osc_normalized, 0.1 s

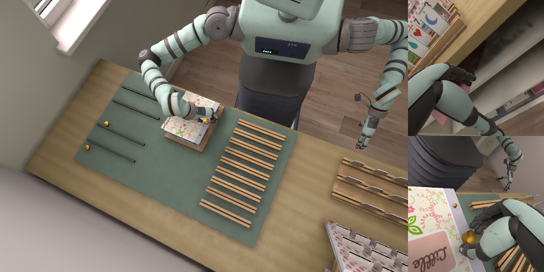R 415 -219 855, 0 0 -100, -36 93 0, 28, tips 13 19 104, 17 60 105, 3 59 106. L 287 384 720, -1 0 -100, -100 0 1, 81, tips 13 10 103, 18 -89 104, 3 -90 105. Base. Camera 837 -8 1832, -34 -19 -92, -26 96 -10

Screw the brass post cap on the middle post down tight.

[0.000, 0.000, 0.000, 0.000, 0.000, 0.000, 0.47, 0.002, 0.024, 0.000, 0.000, -0.031, 0.000, 0.000, -0.031, 0.000, 0.000, 0.000, 0.000, 0.000, 0.000, 0.000, -1.00, 0.000, 0.000, 0.000, 0.000, 0.000, 0.000, 0.000, 0.000, 0.000, 0.000, 0.000, 0.000]
